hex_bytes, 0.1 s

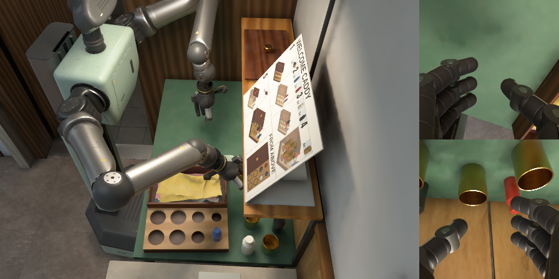R 124 1117 710, 60 78 15, -22 -1 97, 48, tips 0 -33 145, 23 32 147, 0 32 147, -23 32 147. L -20 1093 990, 0 100 0, 31 0 -95, 26, tips 0 22 145, 23 -21 147, 0 -21 147, -23 -21 146. Base. Camera 2065, 0 78 62, 100 0 0

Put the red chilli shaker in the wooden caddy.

7B885A8798077D280C9E2800800800800800800800800800800800800800800800800800800CB1800800800800800800800800800800800800800800800
